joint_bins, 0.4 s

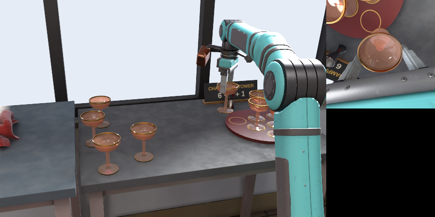R joints 32 20 71 0 88 -59, 739 -427 163, 0 1 -100, -45 89 0, 84. Camera -122 536 600, 74 -55 -39, -59 -80 1

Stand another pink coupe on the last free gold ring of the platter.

135 127 132 126 124 115 185
